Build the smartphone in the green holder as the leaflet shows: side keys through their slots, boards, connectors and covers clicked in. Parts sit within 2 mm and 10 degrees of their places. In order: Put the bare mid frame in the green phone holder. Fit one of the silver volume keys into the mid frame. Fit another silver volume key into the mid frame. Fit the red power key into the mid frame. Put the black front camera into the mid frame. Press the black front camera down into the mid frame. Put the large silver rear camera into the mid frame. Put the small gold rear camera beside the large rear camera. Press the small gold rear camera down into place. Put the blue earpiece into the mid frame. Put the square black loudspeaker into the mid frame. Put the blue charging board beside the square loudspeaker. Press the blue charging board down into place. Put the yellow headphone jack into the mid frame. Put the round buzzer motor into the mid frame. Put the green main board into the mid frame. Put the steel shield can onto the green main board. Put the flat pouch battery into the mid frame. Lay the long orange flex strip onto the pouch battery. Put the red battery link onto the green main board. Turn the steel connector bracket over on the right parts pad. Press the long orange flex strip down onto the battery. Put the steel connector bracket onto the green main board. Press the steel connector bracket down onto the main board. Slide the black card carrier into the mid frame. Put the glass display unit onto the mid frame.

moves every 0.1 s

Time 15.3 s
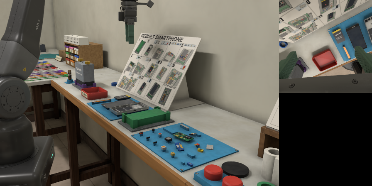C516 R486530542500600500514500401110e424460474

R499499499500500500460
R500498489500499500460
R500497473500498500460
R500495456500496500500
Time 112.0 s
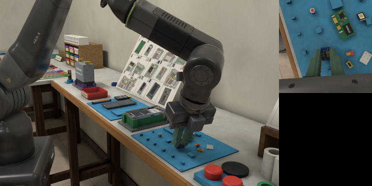C516 R522583413488592536595500532015e463471421

R485484519495497498500
R477485534493496497500
R470487544492495497500
R466489550491494496500
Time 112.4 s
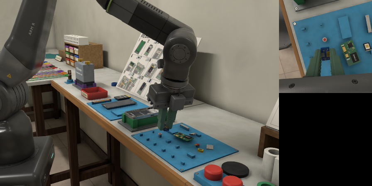C516 R512577429490596525593500538015e450462431

R466491550490494496500
R466494550490494496500
R467496548491494495500
R471498543492495495500
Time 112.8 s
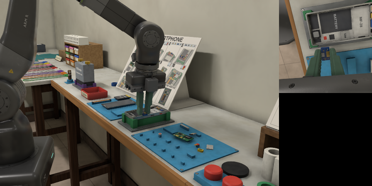C516 R497575450495599510589500546015e433455442

R475500536492495496500
R482504526493496497500
R489506517495497497500
R495504508498498498500
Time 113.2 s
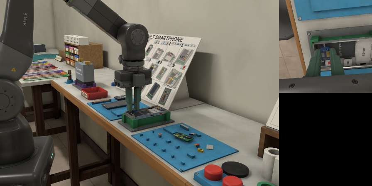C516 R491577460500600500586500551015e426454447

R498501502
hold
hold
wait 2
R500500499
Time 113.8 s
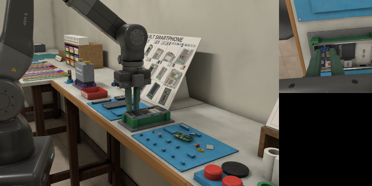C516 R491577460500600500586500551015e426453448

hold
R500500499
hold
hold
R499504500
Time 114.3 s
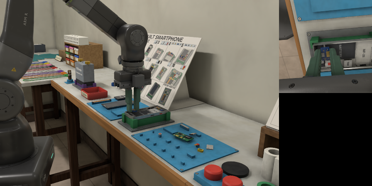C516 R491577460500600500586500551015e426454448

R499507500
R500507500501500501500
R500504500
R499502500500500500500
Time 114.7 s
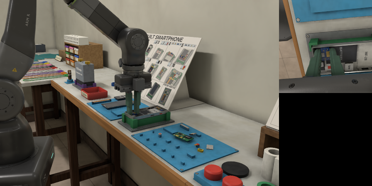C516 R491580460499600501586500551015e428454448

hold
R499499501
R499499501500500500504
hold
hold
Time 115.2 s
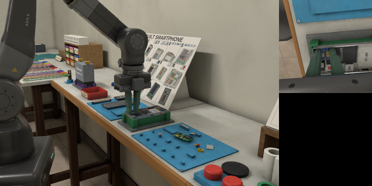C516 R491580461499600501586500551015e428454449

hold
hold
hold
hold
R500500499
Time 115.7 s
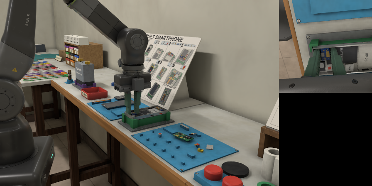C516 R491580461499600501586500551019e428454449

R500499499
R500497500
R502494501499500499500
R513495507
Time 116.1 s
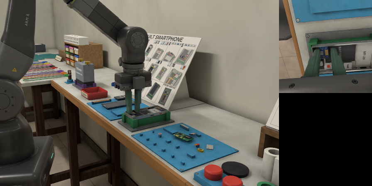C516 R492578461500600500586500551019e428454448

R522499512
R517504509
R505505503
R497503498
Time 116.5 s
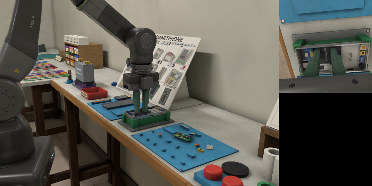C516 R497580464500600500586500551019e433456451

R494501497
R493499497
R494499497
R495499497
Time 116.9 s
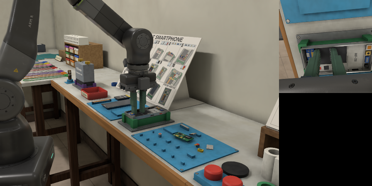C516 R495580463500600500586500551019e431456450

R496500497
hold
hold
R501499501
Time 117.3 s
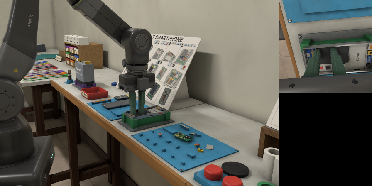C516 R494580462500600500586500551019e431455450

R502499501
R501498501
R499496499
R495496497
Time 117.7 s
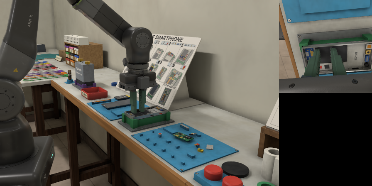C516 R495579463500600500586500551019e431455450

R493499495
R495502497
R498504499
R499503500
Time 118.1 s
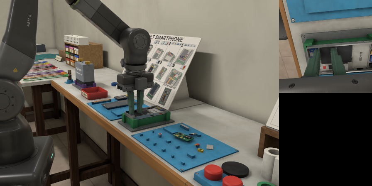C516 R493580462500600500586500551019e430455449

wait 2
R499495500
R501490498500501500500
R507487490501506500500
R514488480500513500503
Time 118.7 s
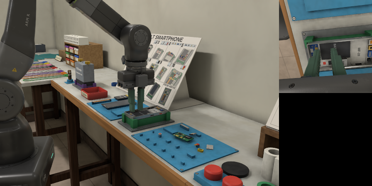C516 R494577460500600500588500548019e428454448

R524492469500519500500
R531496461500522500500
R534500455500525500500
R535501454500527500500
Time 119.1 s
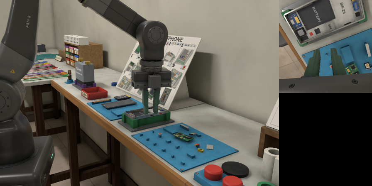C516 R506575444500600500598500518019e436456444

R535503455499528500500
R535504455499528500500
R534506456499528499500
R533507457500527499500
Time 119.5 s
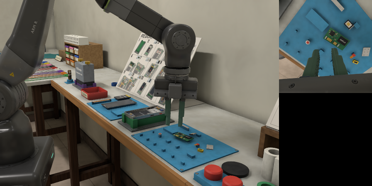C516 R522577425500600500597500476022e449462437

R529508462500525499500
R524508467499523500500
R517509477499520500500
R511509485500516499500
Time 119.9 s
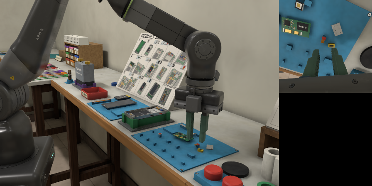C516 R533581410499600500583501444022e460468431

R505505493500509499500
hold
hold
hold
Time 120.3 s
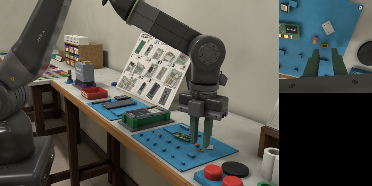C516 R534582408500600500578500437022e462470430

hold
hold
R499499502
hold
hold
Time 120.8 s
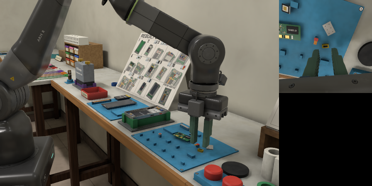C516 R534582409500600500578500438022e462470430

R499499500
hold
R499500500
R499506500500501500500
R499512500
R499512500
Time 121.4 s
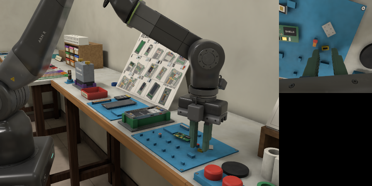C516 R534586409500600500578500437022e463471430

R499507500
hold
R500500501
R500500501500500500488
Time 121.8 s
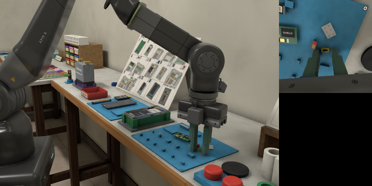C516 R534587409500600500578500437022e464471430

hold
R499499500
hold
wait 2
R499495500
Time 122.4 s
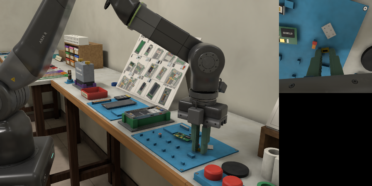C516 R534587409500600500578500437013e464471430

R499491500
R499489500
R498489502499502500500
R493487508499511500500
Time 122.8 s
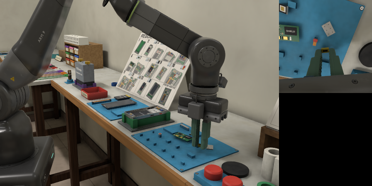C516 R534583409500600500577500436013e462470430

R486485516500521500500
R476485526500529500500
R469487534500534500500
R465489538500539500500
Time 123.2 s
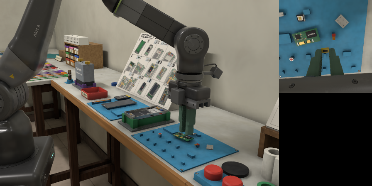C516 R525577419500600500546500411013e452463435

R464491539500542500500
R464494540500544500500
R464495540501545500500
R465497539501545500500
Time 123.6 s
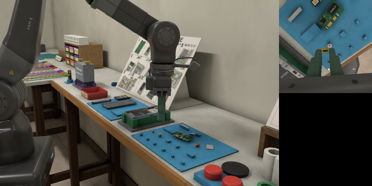C516 R510574436500600500483500402013e438457441

R466498538500544500500
R470501533500541500500
R475503526501537500500
R482505518501532500500
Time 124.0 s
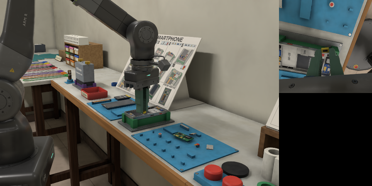C516 R497575451500600499429500429013e429454445

R489506512501526500500
R495504506501515500500
hold
R500500499500501500500
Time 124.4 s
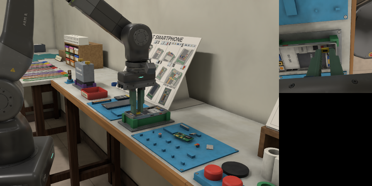C516 R494577454500600500414500448013e428454446

hold
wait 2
R499499500
R499501500
R499505500
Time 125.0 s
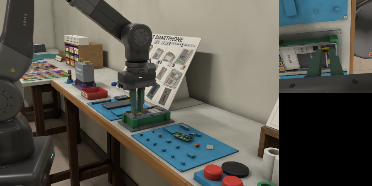C516 R494577454500600500414500449013e428454446

R500507500
R500506500
hold
R500501499
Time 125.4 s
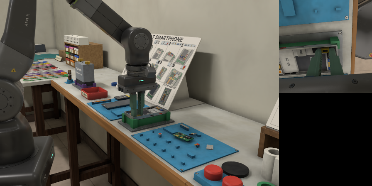C516 R494579454500600500414500449013e430454447

hold
R500500499
R500499499500500500504
hold
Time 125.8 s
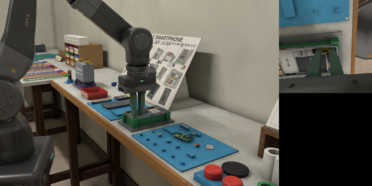C516 R495579454500600500414500449013e430455447

hold
R499500500
R499498500
R499495500
R503495502
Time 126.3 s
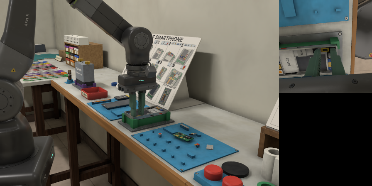C516 R494578454500600500414500449017e429454446

R510498507
R512500508
hold
hold
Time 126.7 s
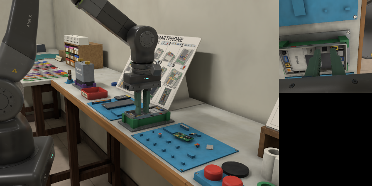C516 R498578456500600500414500449017e432455448

hold
R500499500500500500483
hold
hold
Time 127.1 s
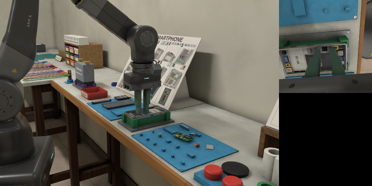C516 R498578456500600500414500449017e432455448

R499500499
hold
hold
R499501500
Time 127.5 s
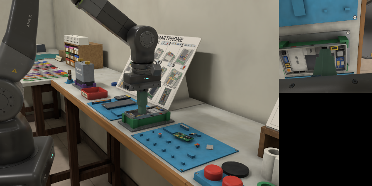C516 R498578456500600500414500449000e432455448

R499503500
R497503499
R494502496
R492500495
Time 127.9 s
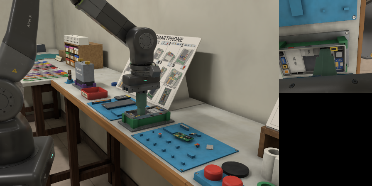C516 R497579456500600500414500449000e432455448

R494499496
R497499498
hold
hold
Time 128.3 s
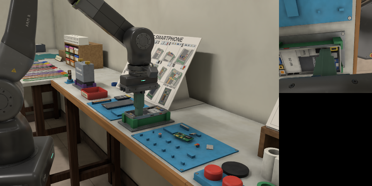C516 R496579455500600500414500449000e431455447

R501500501
R501499501
R500496500
R496496497
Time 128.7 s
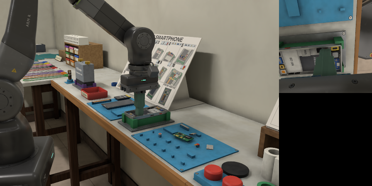C516 R496579455500600500414500449000e431455447

R489498494
R488501493
R493504496
R498505499
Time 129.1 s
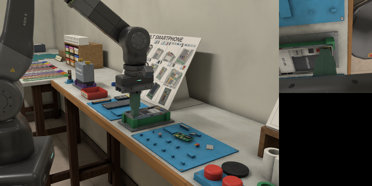C516 R492579453500600500414500449000e428454446

hold
hold
R500496500
R501491499
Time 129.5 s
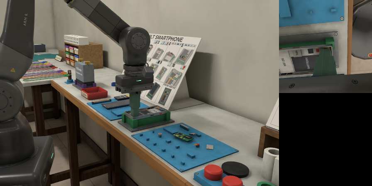C516 R493578453500600500414500449000e428454446

R506489492
R513492484500500500517
R523498475
R529503468
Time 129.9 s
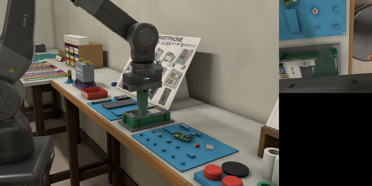C516 R500576444500600500414500449000e430454444

R528506469
R523508474
R517508481
R511507487
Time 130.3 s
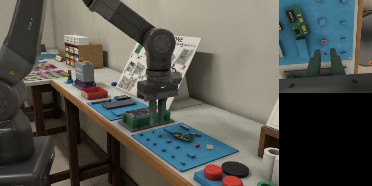C516 R509580434500600500414500449017e441458441

R505504493
hold
hold
hold
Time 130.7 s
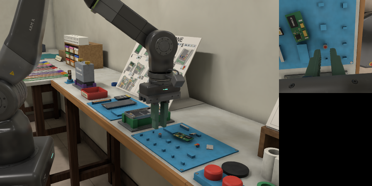C516 R510580433500600500414500449017e443459440

R499507500
R499513500
R499512500
R499506500
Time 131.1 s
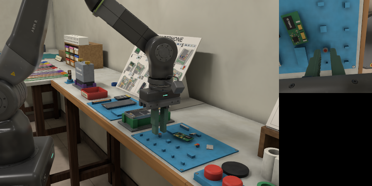C516 R510585433500600500414500449017e445460441

R499503500
hold
hold
R499499500500500500491
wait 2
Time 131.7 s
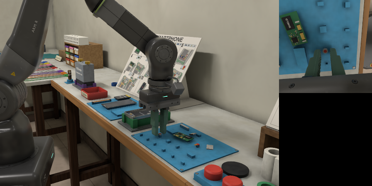C516 R510585433500600500414500449017e446460441

hold
hold
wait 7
R499495499
R498489501
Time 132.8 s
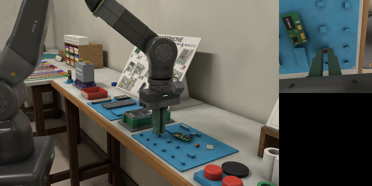C516 R510584433500600500414500449009e446460441

R495485509
R490483519
R484482530
R480483539
